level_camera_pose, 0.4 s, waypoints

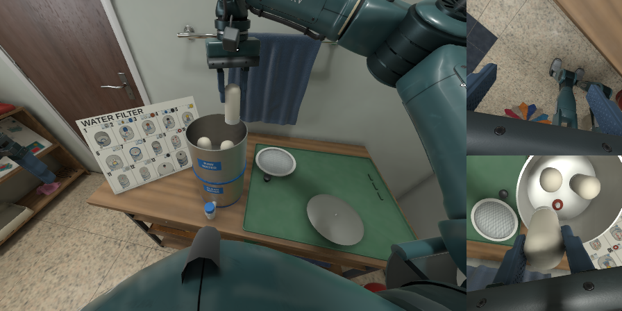R -2 178 400, -1 100 0, -98 -1 -20, 41. L -439 259 181, -1 100 1, 95 0 31, 110. Base. Head -8 45. Camera 563, 0 70 71, 100 0 0
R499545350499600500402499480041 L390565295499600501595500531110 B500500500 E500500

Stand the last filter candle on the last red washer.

R491549354500600501411500454032 L390565295500600501595500531110
